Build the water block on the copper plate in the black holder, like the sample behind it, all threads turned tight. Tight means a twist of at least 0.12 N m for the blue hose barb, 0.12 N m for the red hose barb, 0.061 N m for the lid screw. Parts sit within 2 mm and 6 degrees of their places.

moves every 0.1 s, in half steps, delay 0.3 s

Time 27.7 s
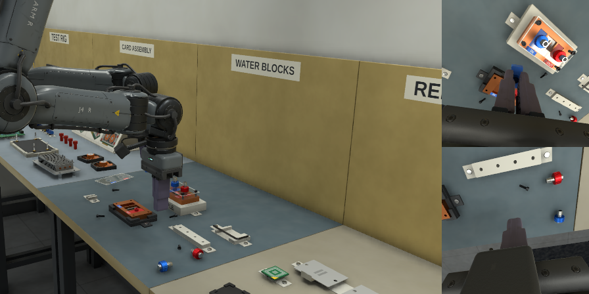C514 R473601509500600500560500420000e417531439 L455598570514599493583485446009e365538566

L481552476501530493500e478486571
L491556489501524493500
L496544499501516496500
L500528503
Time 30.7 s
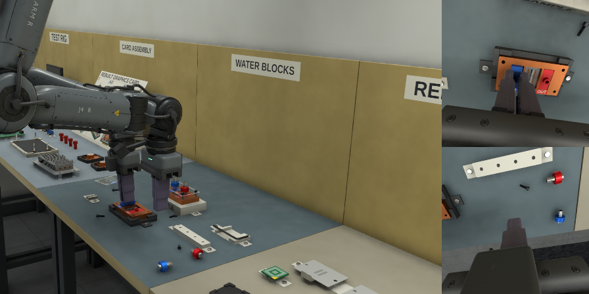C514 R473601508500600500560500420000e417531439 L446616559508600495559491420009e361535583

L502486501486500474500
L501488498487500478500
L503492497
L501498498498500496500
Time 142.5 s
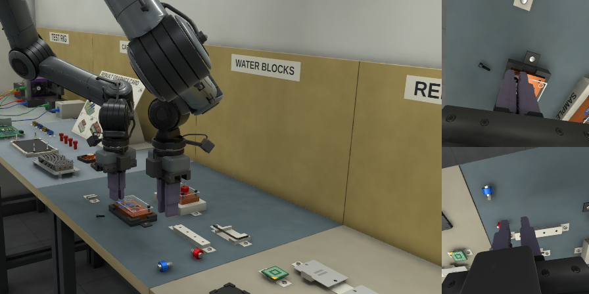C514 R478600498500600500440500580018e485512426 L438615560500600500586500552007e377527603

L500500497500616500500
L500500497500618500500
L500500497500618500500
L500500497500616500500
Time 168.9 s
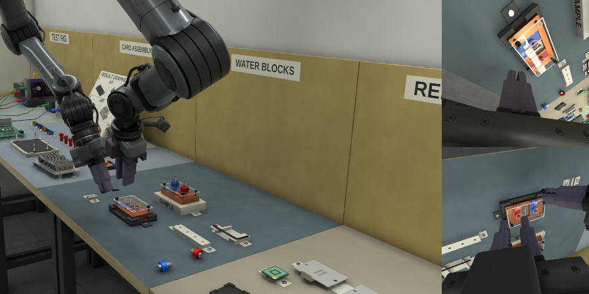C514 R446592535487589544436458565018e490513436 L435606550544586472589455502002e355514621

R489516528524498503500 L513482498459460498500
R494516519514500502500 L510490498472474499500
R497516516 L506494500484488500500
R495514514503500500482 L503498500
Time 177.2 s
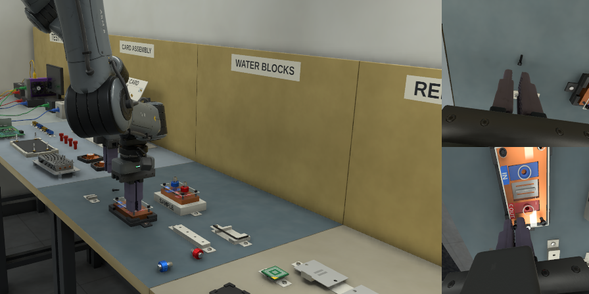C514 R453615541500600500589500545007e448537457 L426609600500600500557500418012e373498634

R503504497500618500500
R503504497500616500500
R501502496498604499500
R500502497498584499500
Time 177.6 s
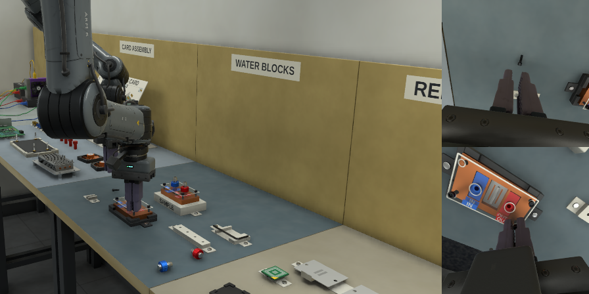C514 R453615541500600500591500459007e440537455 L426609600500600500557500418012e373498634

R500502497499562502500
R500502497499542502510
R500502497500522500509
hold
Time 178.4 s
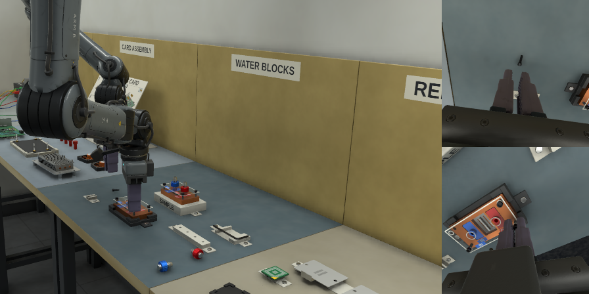C514 R453615541500600500529500404011e434537455 L426609600500600500557500418012e373498634

R500498503500450500500
R502498501500406500500
R501500498500388500500
R500500500500384500500
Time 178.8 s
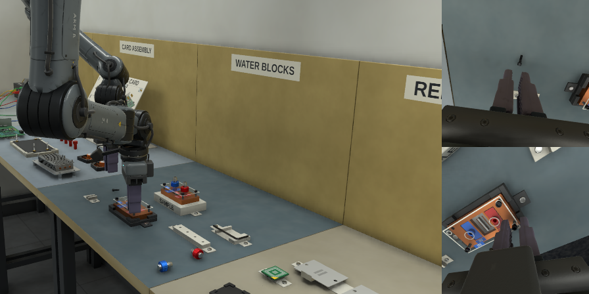C514 R453615541500600500536500407016e435537455 L426609600500600500557500418012e373498634

R499500502500384503500
R502500501500384503500
R500500500502384501500
R500500500500384500500
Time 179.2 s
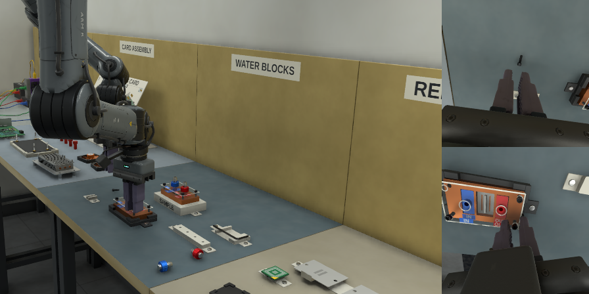C514 R453615541500600500594500465016e442537455 L426609600500600500557500418012e373498634

R500500500500384500500
R500500500502384501500
R500500500499384502500
R500500500499386502500
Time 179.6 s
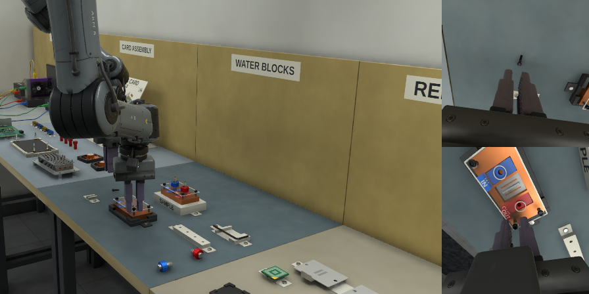C514 R453615541500600500586500551016e451537458 L426609600500600500557500418012e373498634

R499500502500386503500
R500500500502384501500
R501500498500384500500
R500500500499384502500
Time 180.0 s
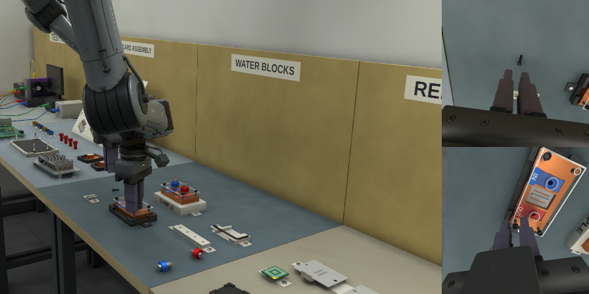C514 R453615541500600500515500599016e464534464 L426609600500600500557500418012e373498634

R499500502499384502500
R500500500502384501500
R500500500502384501500
R500500500500386500500
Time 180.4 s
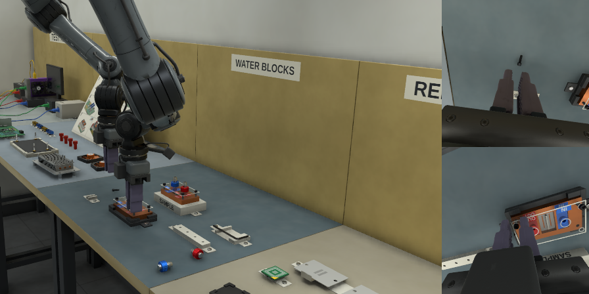C514 R453615541500600499433500574016e478527471 L426609600500600500557500418012e373498634

R499500502500384500500e535470533
R499500502500384503500
R500500500500384503500
R502498501500384500484
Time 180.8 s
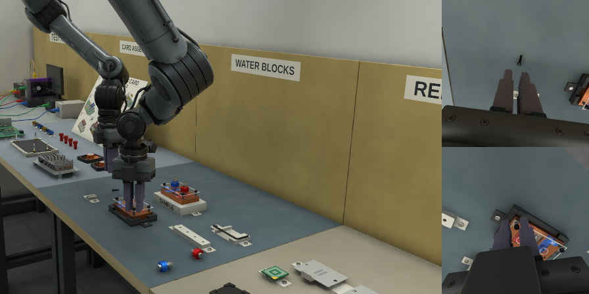C514 R453615541500600500400500495016e488520479 L426609600500600500557500418012e373498634

R499498502500384500500
R498500499500392500500e519470533
R500500500502432501500
R500500500499476502500
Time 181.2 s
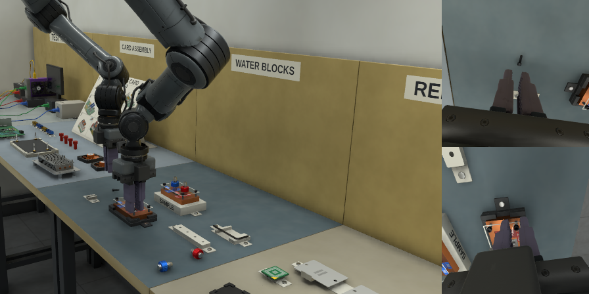C514 R453615541500600500440500420016e494513487 L426609600500600500557500418012e373498634

R500500500
hold
hold
hold
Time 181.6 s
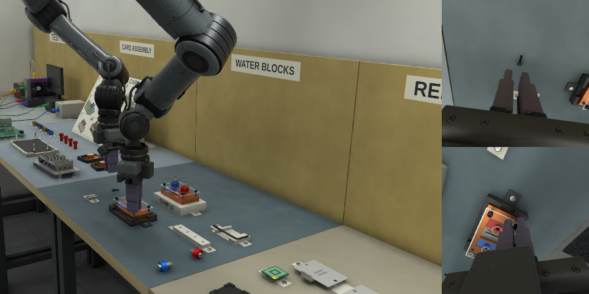C514 R453615541500600499478499402007e496510490 L426609600500600500557500418012e373498634

R500500500500550500500
R500500500500600500500
R500500500500616500500
R500500500500616500500
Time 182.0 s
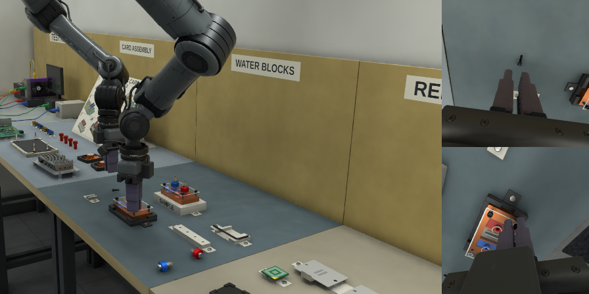C514 R453615541500600499463499407007e495512489 L426609600500600500557500418012e373498634

R500500500498616499500e466538460
R502500501498618499500
R502500501498618499500
R502500501501616498500
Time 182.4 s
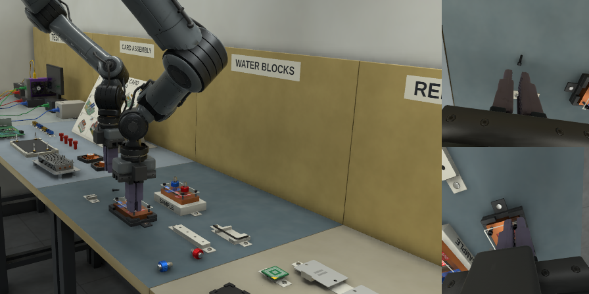C514 R453615541499600499405499469007e489519480 L426609600500600499557499418012e373498634

R502500501500616497500
R502500501498616499500
R502500501500618500500e443532465
R502500501500618500500
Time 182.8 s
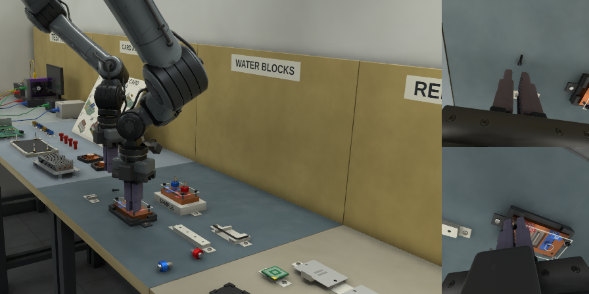C514 R453615541500600500416500554007e481526472 L426609600500600499557499418012e373498634

R503500500498616499500
R503500500498616499500
R503500500498616499500
R503500500498616499500
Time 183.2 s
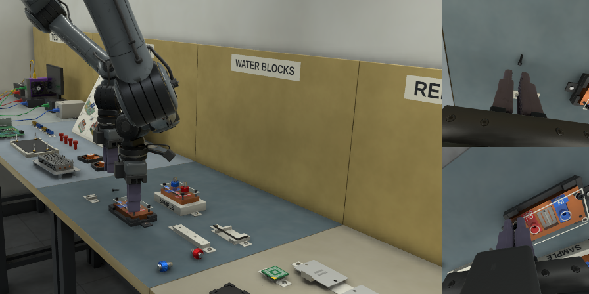C514 R452615541499600500489500599007e468533465 L426609600500600499557500418012e373498634

R503500500498616499500
R503500500498616499500
R503500497498616499500
R503500497500618500500
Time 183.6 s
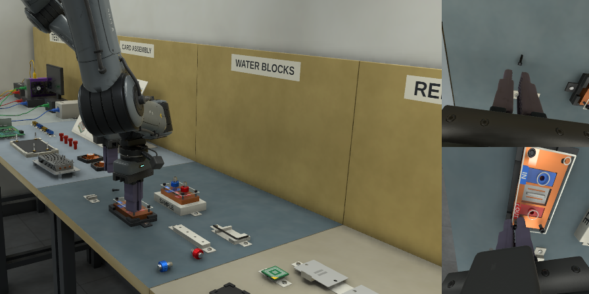C514 R453615541500600500571500571007e454536459 L426609600500600500557500418012e373498634

R503500497500616500500
R501500498498616499500
R501500498497616500500
R501500498498614499500
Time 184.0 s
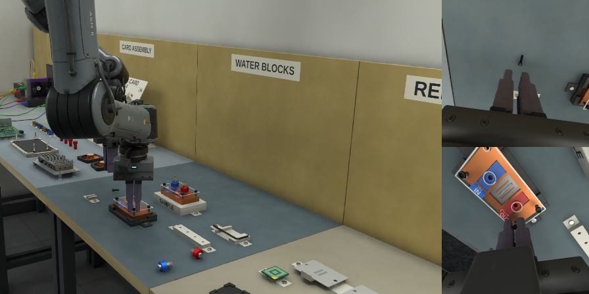C514 R453615541499600500599501490007e443537455 L426609600500600500557500418012e373498634

R501500498498600499500
R500500497500582500500
R500500497500560500500
R500500497500540500510
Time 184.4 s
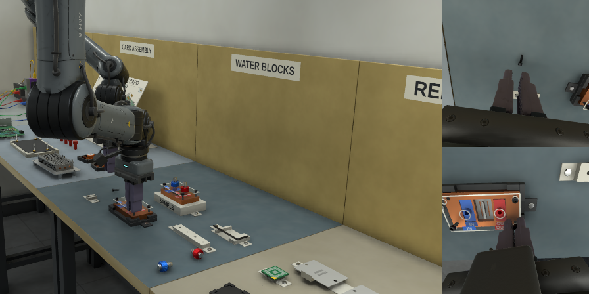C514 R453615541500600499559500419007e437537455 L426609600500600500557500418012e373498634

R501500498498520499509
hold
hold
R498498506502490501500
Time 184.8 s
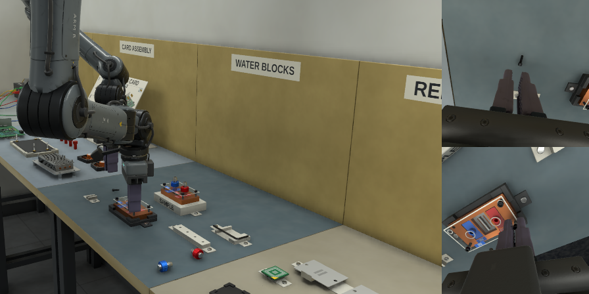C514 R453616541499600499528500404013e434537455 L426609600500600500557500418012e373498634

R499500504502450501500
R499500502500406500500
R500500500500386500500
R500500500502382501500
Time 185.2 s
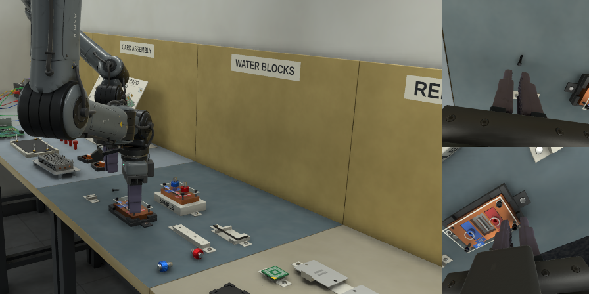C514 R453616541499600499543500410016e435537455 L426609600500600500557500418012e373498634

R500500500502384501500
R500500500502384501500
R500500500502384501500
R499500502499384502500
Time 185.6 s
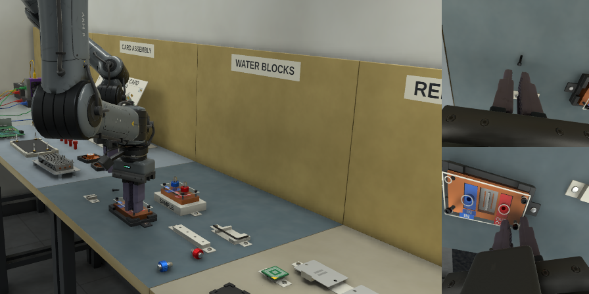C514 R453615541500600500597500476016e442537455 L426609600500600500557500418012e373498634

R500500500499384502500
R502498501502386501500
R500500500502384501500
R500500500500384500500
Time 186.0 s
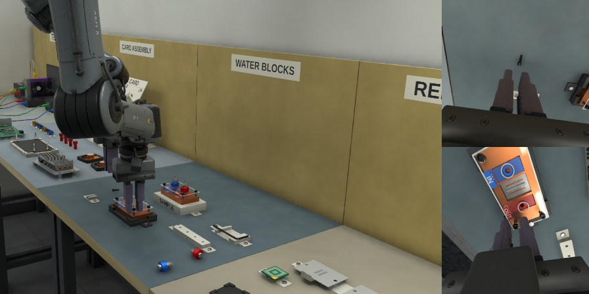C514 R453615541500600500580500560016e451537458 L426609600500600500557500418012e373498634

R500500500499384502500
R500500500499386502500
R500500500500386500500
R500500500502384501500
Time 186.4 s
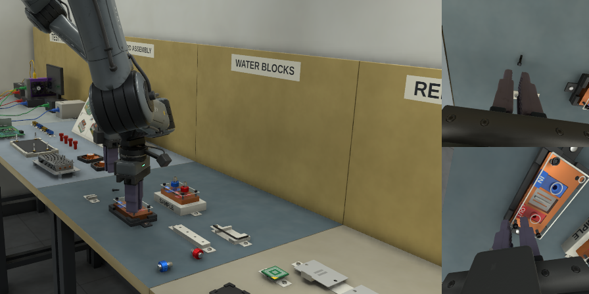C514 R453615541500600500504500600016e465534464 L426609600500600500557500418012e373498634

R500500500500384503500
R500498500499384502500
R499498502500384500500
R499500502502384501500
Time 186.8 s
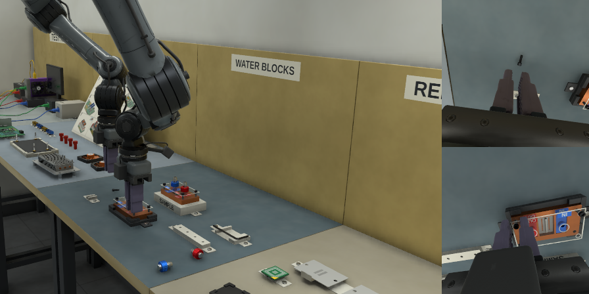C514 R453615541500600500425500566016e479527471 L426609600500600500557500418012e373498634

R500500500500386503500e535470530
R500500500499384502500
R499500502500384500500
R500498503502384501484
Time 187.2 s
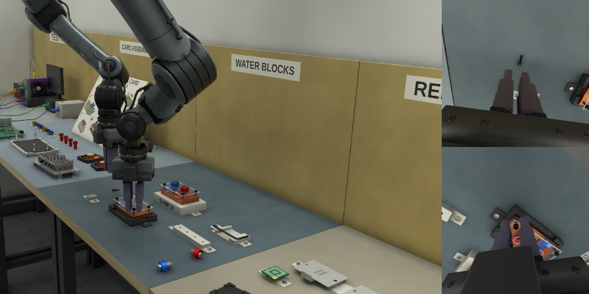C514 R453615541500600500401500485016e488520479 L426609600500600500557500418012e373498634

R500498500502384501500
R501500498500392500500
R500500500500432500500
R499500502499476502500
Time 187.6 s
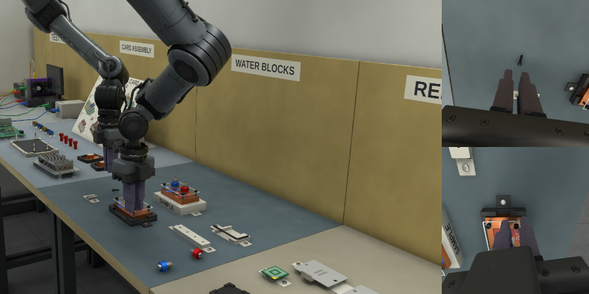C514 R453615541500600500449500414016e495512487 L426609600500600500557500418012e373498634

hold
hold
hold
hold
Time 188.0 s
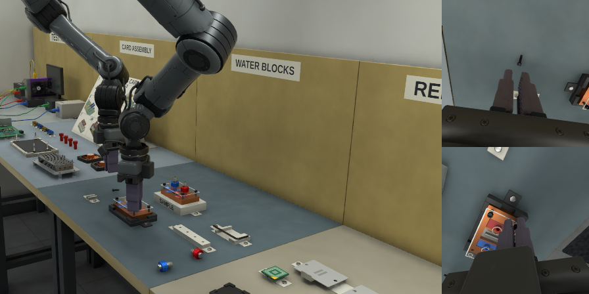C514 R453615541500600499478499403007e496510491 L426609600500600500557500418012e373498634

hold
R497500500500550500500e490520475
R497500500500598500500
R500500500500616500500
R502500501500618500500
R502500501498618499500
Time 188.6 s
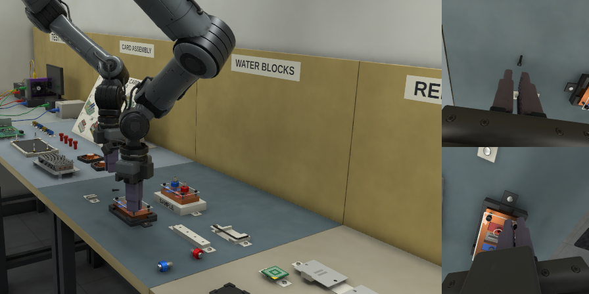C514 R453615541499600499445499417007e494513487 L426609600500600499557499418012e373498634

R502500501498618499500
R502500501500616497500e461536460
R502500501501616498500
R503500503500618500500
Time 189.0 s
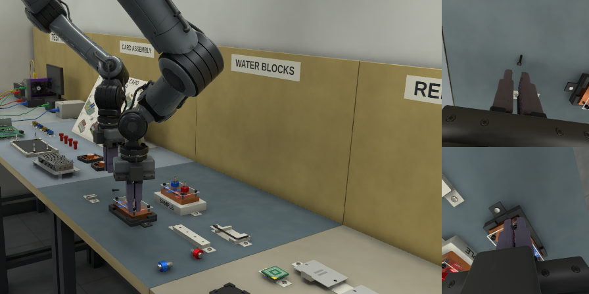C514 R453615541499600499400499491007e488521479 L426609600500600499557500418012e373498634

R503500503498618499500
R504500501498616499500
R504500501500616497500e443530465
R504500501500618497500
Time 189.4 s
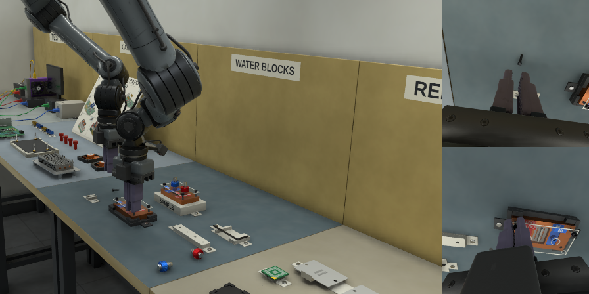C514 R452615541499600499430500572007e478528471 L426609600500600499557500418012e373498634

R504500501498618499500
R506500500498616499500
R506500500498616499500
R504500498498616499500
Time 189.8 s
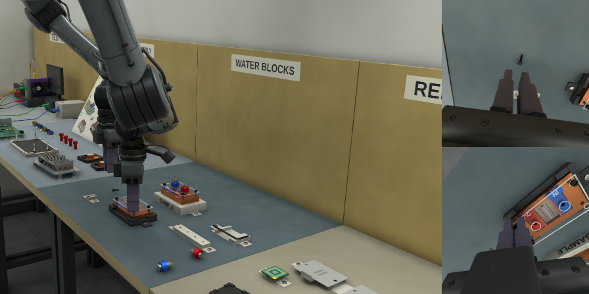C514 R452615541499600500512500599007e464534464 L426609600500600500557500418012e373498634

R504500498498616499500
R504500498498616499500
R503500497498618499500
R503500497498618499500
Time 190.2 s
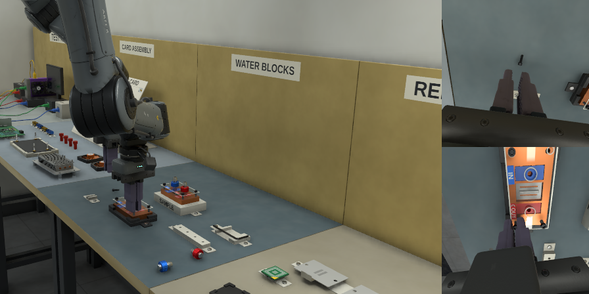C514 R452615541499600500584501554007e451537458 L426609600500600500557500418012e373498634

R501500496498616499500
R501500496498616499500
R501500496498614499500
R500500497500600500500
